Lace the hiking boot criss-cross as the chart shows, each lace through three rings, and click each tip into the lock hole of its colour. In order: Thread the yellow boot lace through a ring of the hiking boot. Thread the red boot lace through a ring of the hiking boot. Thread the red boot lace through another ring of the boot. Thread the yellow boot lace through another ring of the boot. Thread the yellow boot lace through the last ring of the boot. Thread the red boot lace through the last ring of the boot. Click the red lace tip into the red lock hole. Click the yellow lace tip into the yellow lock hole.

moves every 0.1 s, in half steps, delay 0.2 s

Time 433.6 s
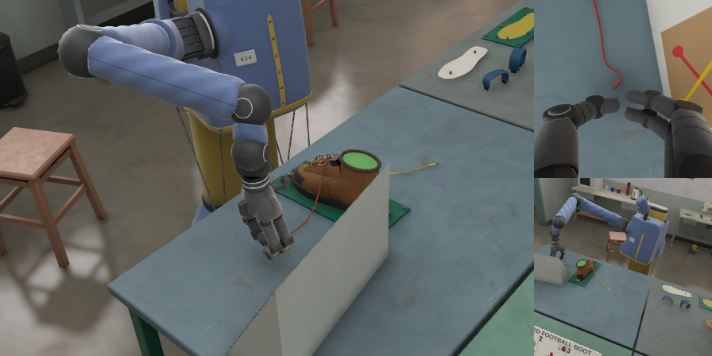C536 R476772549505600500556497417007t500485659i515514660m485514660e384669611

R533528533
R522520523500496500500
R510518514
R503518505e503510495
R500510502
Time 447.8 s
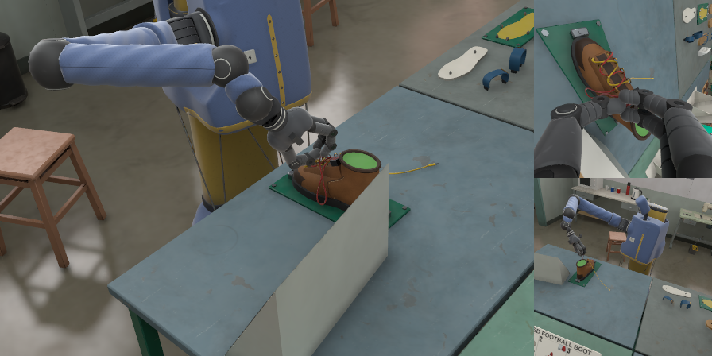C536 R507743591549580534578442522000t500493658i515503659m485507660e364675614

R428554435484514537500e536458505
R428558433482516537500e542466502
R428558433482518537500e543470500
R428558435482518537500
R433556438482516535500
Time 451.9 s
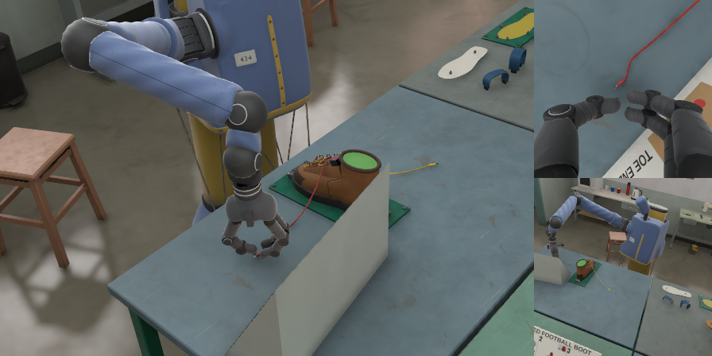C536 R471772545503600505600497493006t500485659i515514660m485513660e387665612

hold
hold
hold
hold
hold
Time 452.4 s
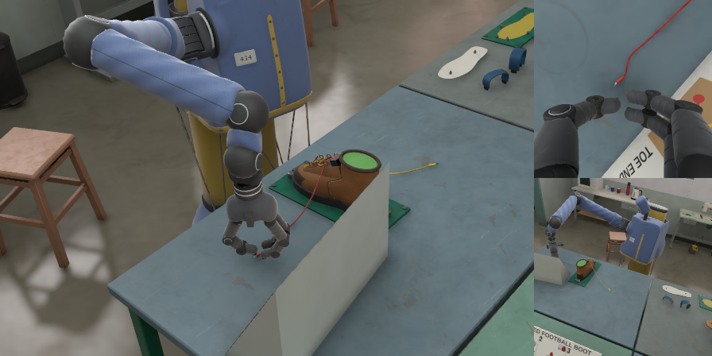C536 R471772545503600504600498492006t500485659i515514660m485513660e387664613

hold
hold
hold
R503512528500514500500
R505526552500526500500
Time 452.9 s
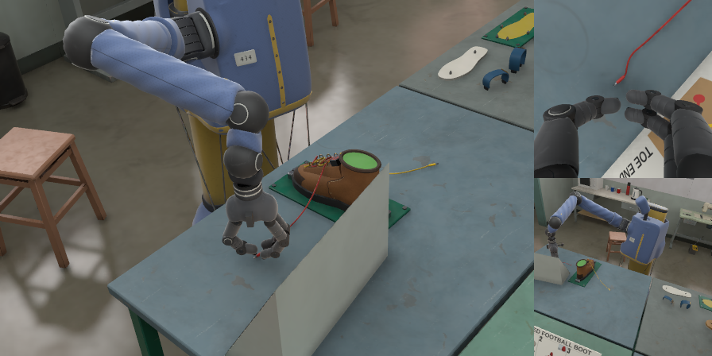C536 R471772545503600504600498492006t500485659i515514660m485513660e387664613

R503528553500526500500
R503520538500520498500
R506520523500512498500
R502520510
R501512504
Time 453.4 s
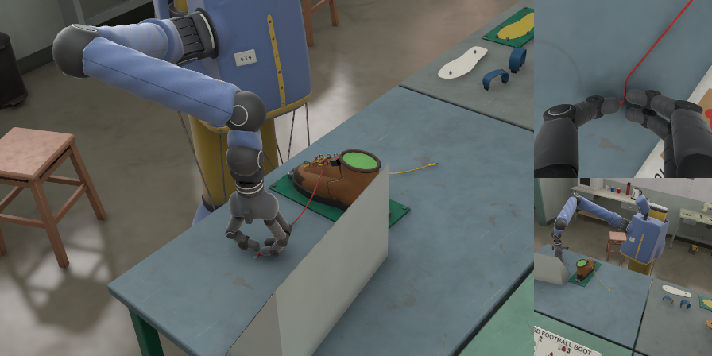C536 R472779555504600503596497473006t500485659i515514660m485513660e379670612

hold
hold
Rt500505500i500495500m500495500
hold
Ri500495500m500495500
Rt500504500i500495500m500495500
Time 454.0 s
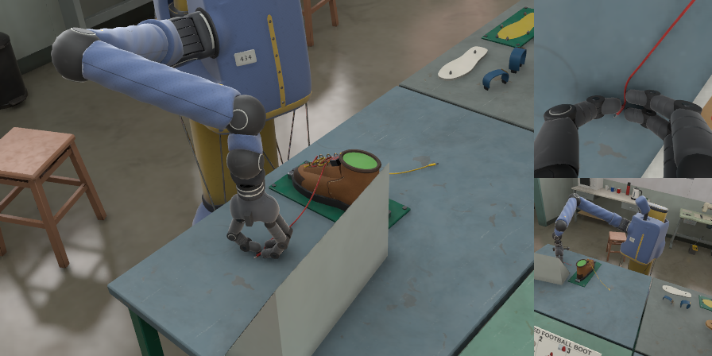C536 R472781555504600503596497473000t500489658i515511660m485510660e379671612

Ri500495500m500495500
Rt500504500i500495500m500501500
Rt500502498i500498498m500497498
R500498502t500503498i500498498
hold
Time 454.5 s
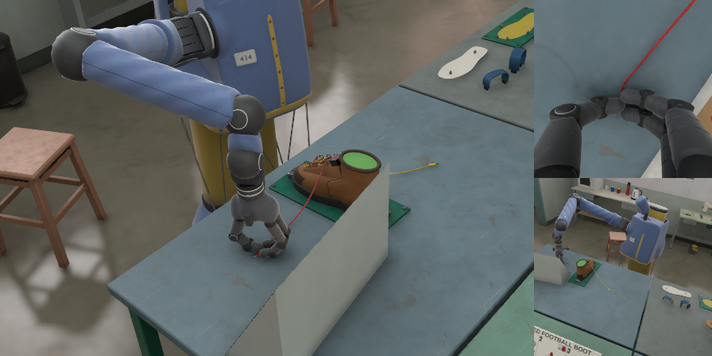C536 R471781555504600503596497473000t500492659i515505660m485508660e379671612

R500498502m500496499
hold
hold
hold
hold
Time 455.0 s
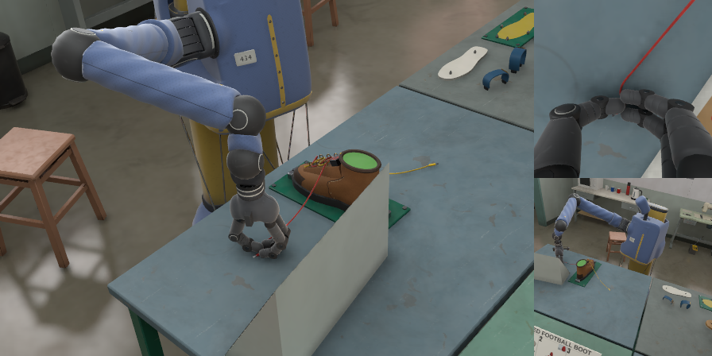C536 R472781555504600503596497473000t500492658i515505659m485508660e379671612

R500492502
R501486504
R501480504
R501474504
R500464502
R500458502
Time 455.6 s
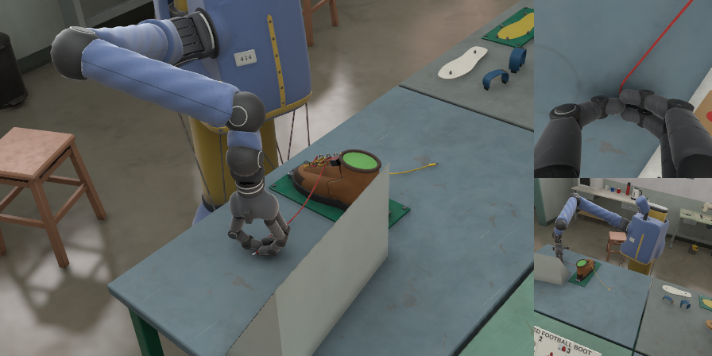C536 R471778555504600503596497473000t500492659i515505659m485507660e379669612

R501470504
hold
hold
hold
R513452519508490492500e498488507
